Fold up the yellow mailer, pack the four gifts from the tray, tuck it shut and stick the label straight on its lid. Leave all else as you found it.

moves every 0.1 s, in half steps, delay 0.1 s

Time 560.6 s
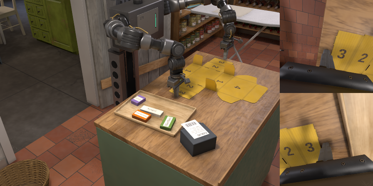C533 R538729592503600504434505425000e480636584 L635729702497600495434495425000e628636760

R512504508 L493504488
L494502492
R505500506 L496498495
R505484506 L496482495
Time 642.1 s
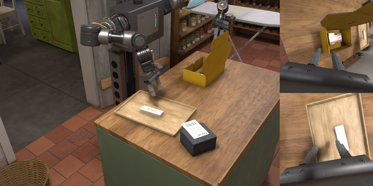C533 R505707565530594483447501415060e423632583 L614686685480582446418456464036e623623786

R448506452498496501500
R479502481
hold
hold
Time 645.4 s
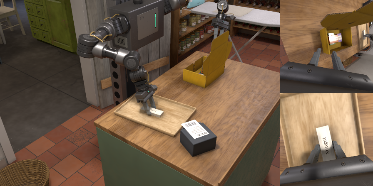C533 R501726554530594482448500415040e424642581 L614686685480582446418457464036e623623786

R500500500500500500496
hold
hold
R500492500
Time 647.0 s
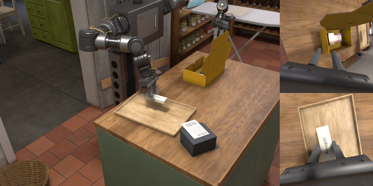C533 R510707564529594481445500416039e431632581 L614686685481582446418457464036e623622786

R580480582500506500500e586462497
R578486583500506500500
R577492582500508500500
R580490585500508500500
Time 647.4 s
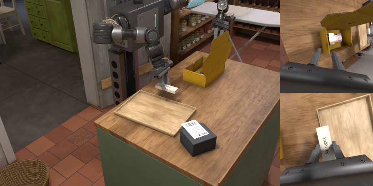C533 R526704581528594480441500419039e450625582 L614686685480582446418457464036e623622786

R581492586500506500500
R581492586502506499500e614472529
R580492585502506499500e612470535
R577490582500506500500
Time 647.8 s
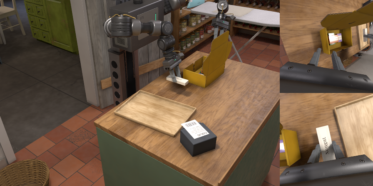C533 R542703598527594479438500422039e473619587 L614686685480582446418457464036e623622786

R578490583500506500500
R581492584500506500500
R580496582
R580500582e596490567
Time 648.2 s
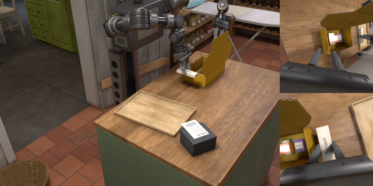C533 R559701615526594477435500424039e495616597 L614686685480582446418457464036e623622786

R581500584e591476580
R579502580e584480584
R573518570e575504570
R565540558
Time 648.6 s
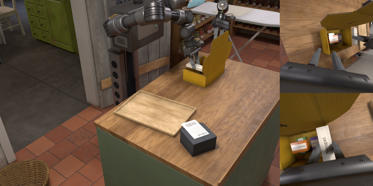C533 R575703631525594477435499424039e512614613 L614686686480582446418456464036e623623786

R549570538
R531590519
R513582507e528568500
R504554502
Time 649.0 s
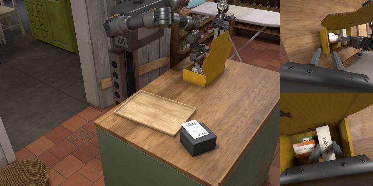C533 R582719636526594478435500424039e522626618 L614686685480582446418457464036e623623786

R500524500
hold
hold
hold
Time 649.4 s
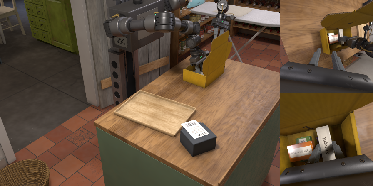C533 R582721636526594478435500424039e523629618 L614686685480582446418457464036e623623786

R499502498500500500512
hold
hold
R500500500
R498492501
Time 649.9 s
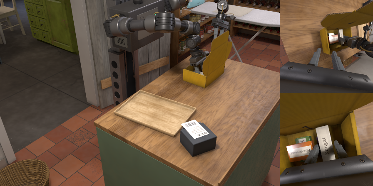C533 R582722636526594478435500424051e523629618 L614686685480582446418456464036e623623786

R495456504
R491416505
R479400496499496498500
R464408488499488498497
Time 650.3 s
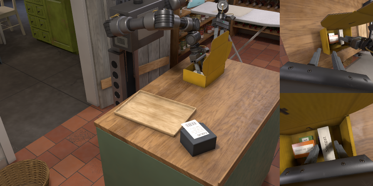C533 R581711637526594477435500424051e519620617 L614686685480582446418456464036e623623786

R457422473500476497500
R456432461499466496500 L497498497500500497500
R455440457499462496497 L494492489506504485500
R456440459499462496494e406464448 L489484480510506474503
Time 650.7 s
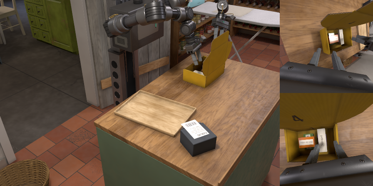C533 R573695631532593482450500413044e503611606 L614686685482582446417458464036e623621784

R457440460499462496500 L484478474512508467500
R456438459498462494500 L484478474512510464500
R461444462499462496500 L485478476512510464500
R470452463499460496497 L488478476513510466500
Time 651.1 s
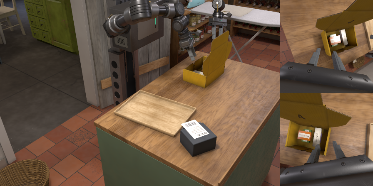C533 R564683623540591490475501403042e484606598 L611682681498589454408481467039e620610772

R486466467499460498500 L496478480511516473500
R502476470500462500500 L506480485506522482500
R510484474500462500500 L516484492502530490500
R513486474500460500500 L526486497500534497500
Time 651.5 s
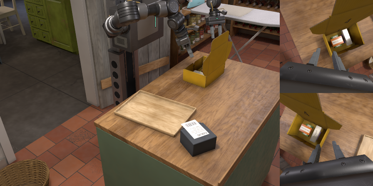C533 R561676616542591501502501400039e475607593 L611677676508591459402499478039e616604765

R510484474500460500500 L529486497500538500500e503504513
R506484469500460500497 L529484497498538501497e502502512
R504484471500462500500 L527484496500538500500
R508486472502462499500 L527484496500538500500
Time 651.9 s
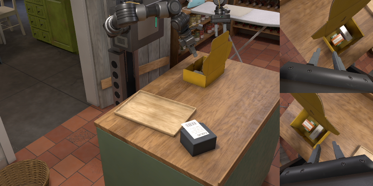C533 R563673611540591513530501405036e474608592 L617674676498591458400499504036e617605767

R519494476499460498500 L526486494500538500500
R529502479499460498500 L528488493498538501500
R536506481499462498500 L526496484499538498500
R536508481500462500500 L524502475499538498500
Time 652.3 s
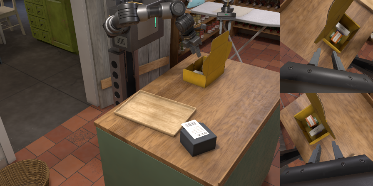C533 R567672606535591524555500416036e480608594 L622672675486591460405499531036e617605764

R535508479500460500500 L523506468499536498500
R532506482499462498500 L523506468500536500500
R521504488499476498500 L524508470500538500500
L521506472499536498500
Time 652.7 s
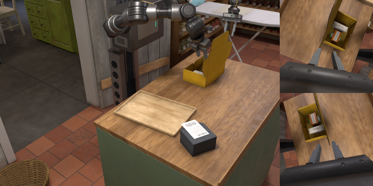C533 R574674602528590532575500434036e492608600 L627673669477591465416500555036e615605751

L513504481499522498500
hold
hold
L500500503500500500500
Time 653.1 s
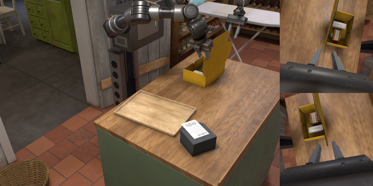C533 R574674602528590532576500435036e492608600 L629673665473591468424500565036e614606746

hold
hold
R513538513500500500492 L490538485500500500492
R524570527 L483572473
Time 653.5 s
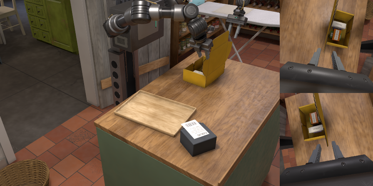C533 R575674602528591532576500434036e492610600 L629674665473591468424500565036e614607745

R522564524 L487566477
R511526507 L497526490
R500500503499502498492 L498502501500500500492
hold
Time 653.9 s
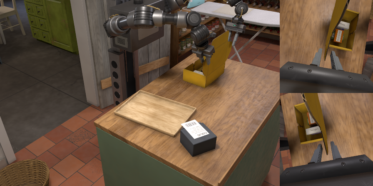C533 R579685605528591532576500434021e495614598 L628684661472591468424500566022e616611743

R497496503500500500492 L497496503499500498492
L502500499
R503502497500500500495 L503502497500500500495
R502500499500500500500
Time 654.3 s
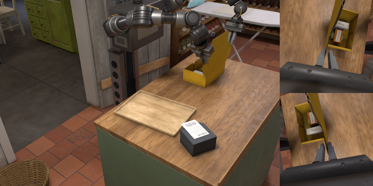C533 R578684606528591532575500434005e495614598 L627684662473591468425501566006e616611743

R497498500500500500497 L498498501500500500497
hold
hold
R500500500500502500500 L498500501500498500500
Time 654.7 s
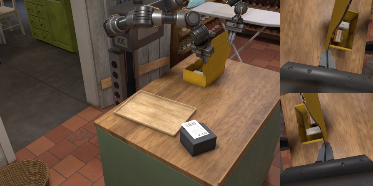C533 R578684606528591532575500434002e495614599 L627684662473591468425501566002e616611743

R495500504500516500500 L495498504500484500500
R492498509500532500500 L491498508500470500500
R489498512500540500500 L486498509500462500500
R489498512500540500500 L486498509500458500500
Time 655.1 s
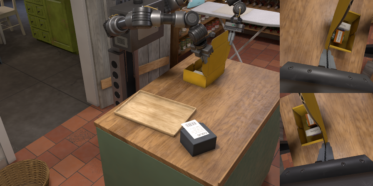C533 R577684607532591527565499424002e490615595 L626684662478591465416501555002e618612749

R492498512500540500500 L485498507500458500500
R493500513501542502500e482496494 L487500506500458500500
R494500515501542502500 L485500504501460502500
R494498515501542502500 L484498503501460502500
